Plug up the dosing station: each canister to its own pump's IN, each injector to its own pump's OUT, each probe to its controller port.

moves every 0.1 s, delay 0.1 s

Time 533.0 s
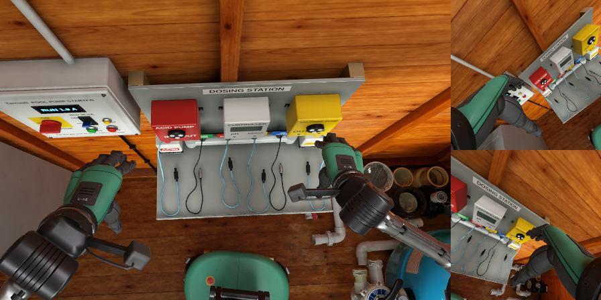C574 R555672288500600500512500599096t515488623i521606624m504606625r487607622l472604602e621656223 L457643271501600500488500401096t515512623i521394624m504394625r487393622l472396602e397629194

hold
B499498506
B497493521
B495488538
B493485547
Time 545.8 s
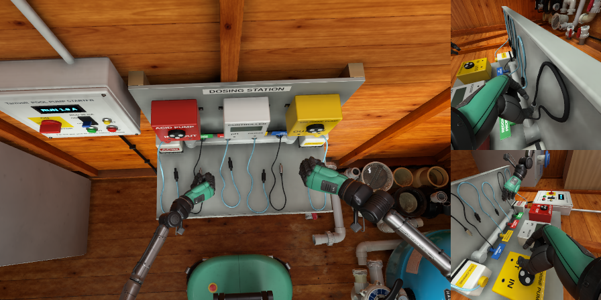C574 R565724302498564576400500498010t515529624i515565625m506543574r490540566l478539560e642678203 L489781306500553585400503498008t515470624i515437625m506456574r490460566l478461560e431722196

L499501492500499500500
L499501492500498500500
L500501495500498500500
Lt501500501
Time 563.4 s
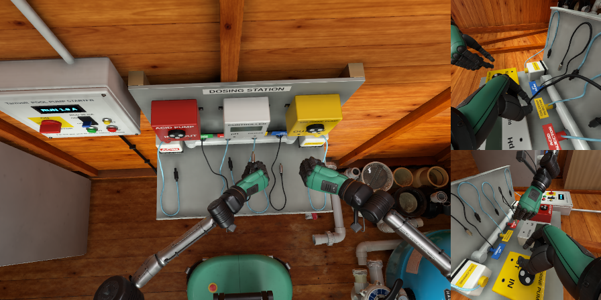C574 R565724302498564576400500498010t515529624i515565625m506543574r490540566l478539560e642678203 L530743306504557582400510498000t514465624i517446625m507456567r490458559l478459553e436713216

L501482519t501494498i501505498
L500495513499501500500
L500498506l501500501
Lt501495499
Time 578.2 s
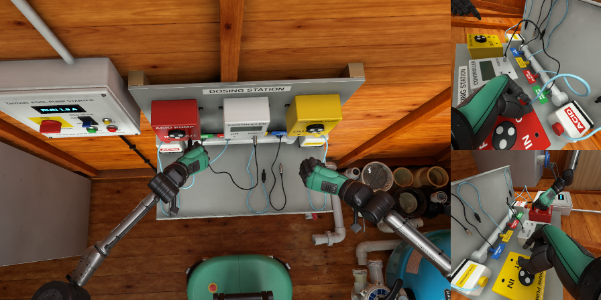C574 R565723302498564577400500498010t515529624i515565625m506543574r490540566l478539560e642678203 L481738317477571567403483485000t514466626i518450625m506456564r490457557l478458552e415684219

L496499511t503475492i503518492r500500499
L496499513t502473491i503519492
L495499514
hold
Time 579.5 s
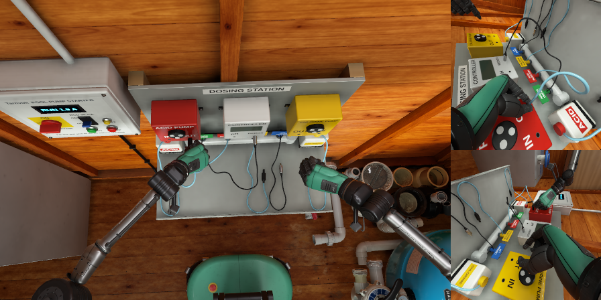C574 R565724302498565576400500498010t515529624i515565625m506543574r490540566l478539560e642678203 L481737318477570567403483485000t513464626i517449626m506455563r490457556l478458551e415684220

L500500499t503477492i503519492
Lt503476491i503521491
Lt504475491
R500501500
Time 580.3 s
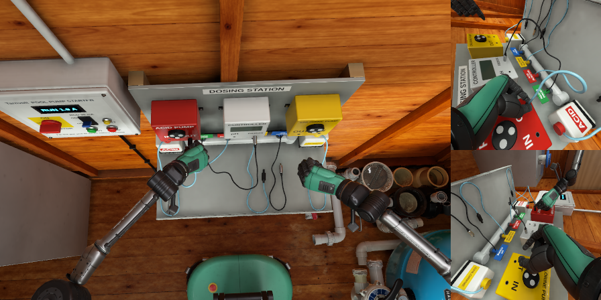C574 R564729302498565576400500498008t515530624i515563625m506543574r490540566l479539559e642680204 L481737318478570567403483486000t513464625i516445626m506455567r490458559l478459553e415684219

R489551499i500501500 L504483484t502509499i499489499m500501504
R490552500r501500500 L501478478t501504500i500496500m500500502r500500502l500501504
R490552500m501500500 L494477473503504496500t500501500m500500502r500500502
R489551500 L485480471506508492500m500499502
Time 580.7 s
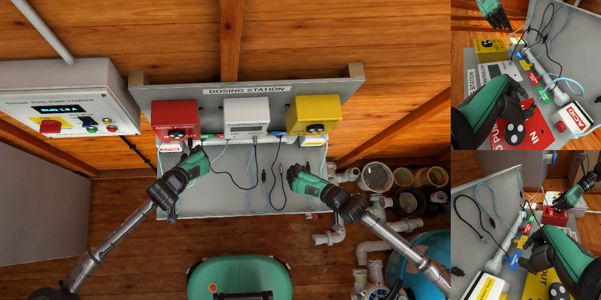C574 R560749302498565576400499498010t515529625i515564625m506544574r490540566l479539559e637688207 L482730310478570568402483486012t515472624i515434625m506457572r490460565l479461559e411682216

R489547499 L478485472507510490500i500501500
R491541499 L476488476507509491500
R494530499 L481492483505507493500
R497519501 L488495491504504495500
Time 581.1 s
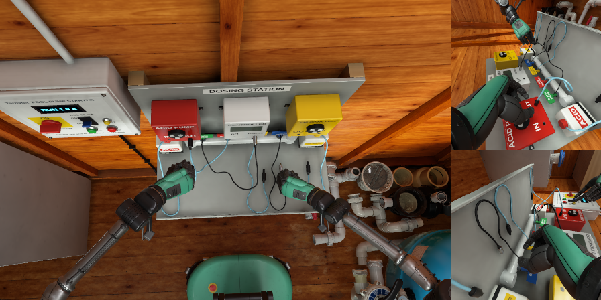C574 R556768302498565576400500498010t515529625i515564625m507544574r491540566l479539560e630697211 L473724300496565576400497498012t515472624i515435626m506456574r490460566l478461560e400676201

R499509501 L495498497
L498499499
hold
hold
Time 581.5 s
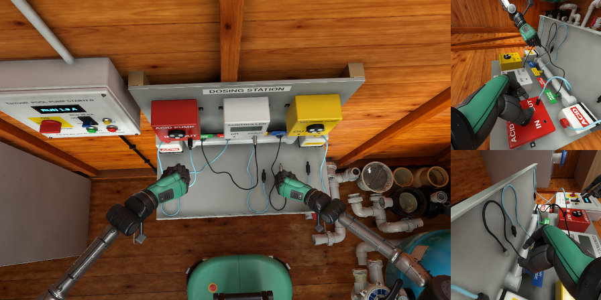C574 R555772303498564576400499498010t515529625i515564625m507544574r491540566l479539560e628698213 L471723299501564577400500500012t515472624i515435626m506456574r490460566l478461560e398675196

L500500500
hold
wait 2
R500506501502500500500
R500513503505500500500
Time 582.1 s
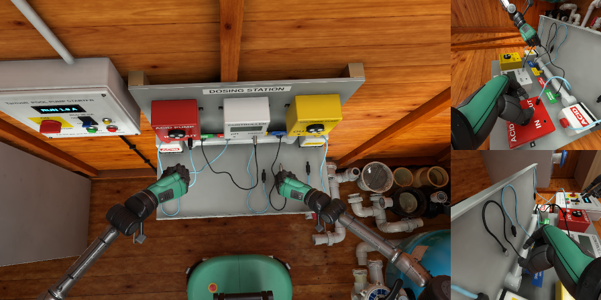C574 R555772303498564577400499498010t515529625i515564625m507544574r491540566l479539560e628698213 L471723299500564577400500500012t515472624i515435626m506456574r490460566l478461560e398675196

R500522506508500500500
R500527507510500500500
R500525505507500500500
R500518501
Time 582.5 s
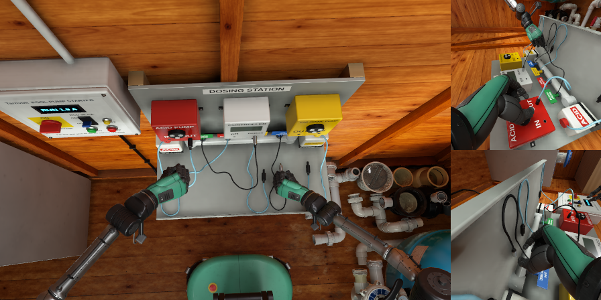C574 R555781305498555583400500498010t515529625i515564625m507544574r491540566l479539560e624699217 L471723299500564577400500500012t515472624i515435626m506456574r490460566l478461560e398675196

R500508500
hold
hold
hold
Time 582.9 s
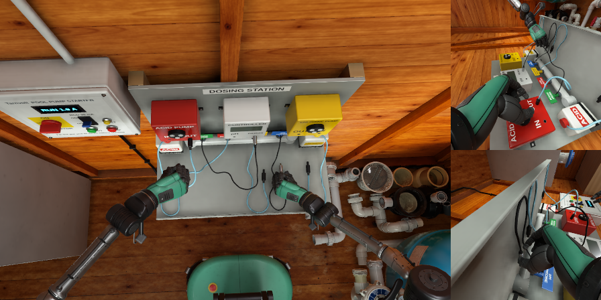C574 R555784305498555584400500498010t515529625i515564625m507544574r491540566l479539560e621701218 L471723299500564577400500500012t515472624i515435626m506456574r490460566l478461560e398675196

hold
R501503500500500502500t500506500i500496500
R501506500500500504500
R500505500500499505500i500496500
R500503500500499505500t500506499i500496500
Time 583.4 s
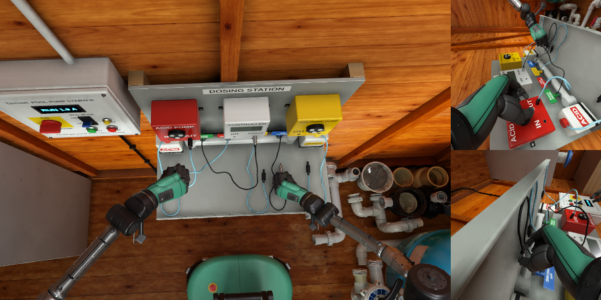C574 R555785305496554584400496498004t514534625i515561625m507544574r491540566l479539560e620700220 L471723299500564577400500500012t515472624i515435626m506456574r490460566l478461560e398675196

R500502500499500505500i501496500
R500502500499500505500t502506500i501495500
R500501500t502502499i500498499
R500499500t503506498i501494498m500500499r499500499l500500499
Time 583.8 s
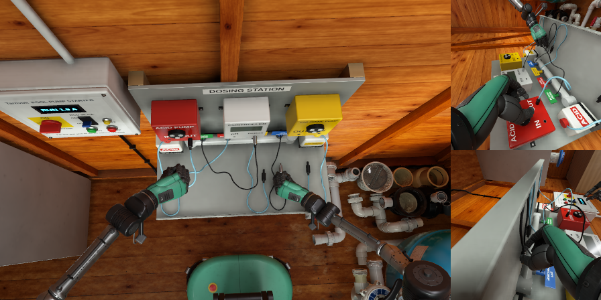C574 R555786305492554584401490497000t513536624i516559626m507544574r491540566l479539560e619700221 L471723299500564577400500500012t515472624i515435626m506456574r490460566l478461560e398675196

Rt503509496i501491496m500500497r500500497l500500497
Ri501492497
Rt502504499i501496499m500500497r500500497
Rt501503500i500498500m500500497r500500497l500500498
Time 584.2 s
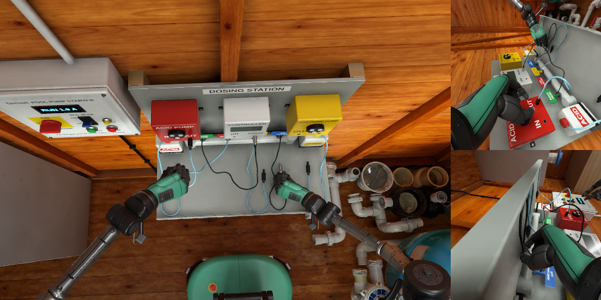C574 R555786305492554584401489497000t514538623i516556625m507544572r490540564l479539557e619700221 L471723299500564577400500500012t515472624i515435626m506456574r490460566l478461560e398675196

R500498500m500500497l500500498
R500492500t501503499i500497499m500500497r500501497l500501498
R500483500t501504499i501495499m500500497e510491499
R499468499e518485495
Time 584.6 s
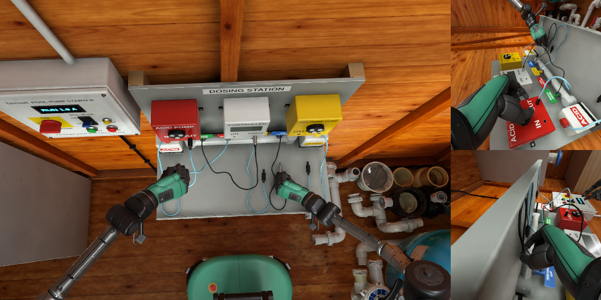C574 R555784305492554583401489497000t514538624i516557625m507544569r490540561l479540555e620699221 L471723299500564577400500500012t515472624i515435626m506456574r490460566l478461560e398675196

R498458497499500500500e523483490
R497460496e520487488
R496471495t500505498e514494489
R495479495t500506498e510501488
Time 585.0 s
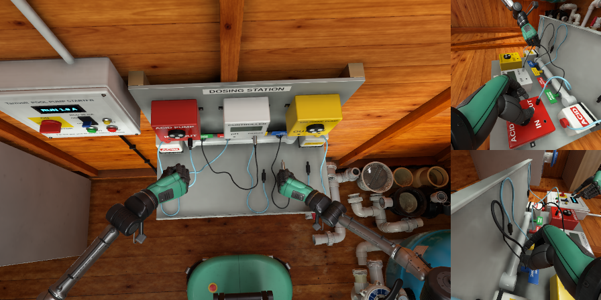C574 R554770305492555583401490497000t514538624i516556626m507544567r490541560l479540554e628693217 L471723299500564577400500500012t515472624i515435626m506456574r490460566l478461560e398675196

R495480495e509504487
R495478495500500500500t501505499e508499490
R492473493e507481504
R491468492500500500500e507463514
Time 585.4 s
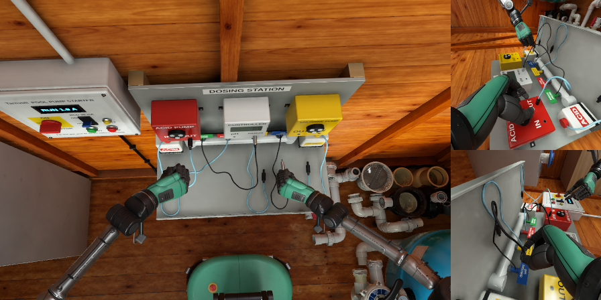C574 R552761303492555583401490497000t513538624i516557626m507544567r490541560l479540554e632694212 L471723299500564577400500500012t515472624i515435626m506456574r490460566l478461560e398675196

R492467492499500500500
R490461491
R485454488498500500500l500500499
R476454490i501495498
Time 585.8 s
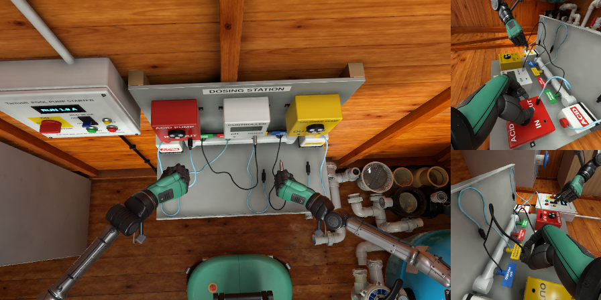C574 R547745298491556583401489497000t513538624i516557626m507544567r490541560l479540554e634673219 L471723299500564577400500500012t515472624i515435626m506456574r490460566l478461560e398675196

R464462493498500499500
R453475499t501506498i501494498r499501499
R447488504t501505499i500496499e457483535
R444498509499501499500e450491534
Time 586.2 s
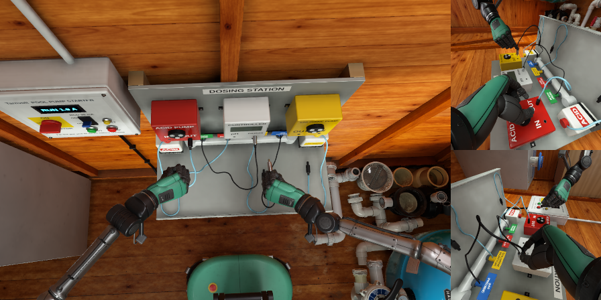C574 R535732297492557582401490497000t513538624i517556625m507544567r490541559l478540553e627660227 L471723299500564577400500500012t515472624i515435626m506456574r490460566l478461560e398675196

R445503514498501500500t501505498i500494498e443489532
R457510522t501507498i501493498m500500499e447496525
R474515531499499500500t501508497i501492497m500501498r500501499l500501499
R490517530t502509497i502491496r500501498l500501498
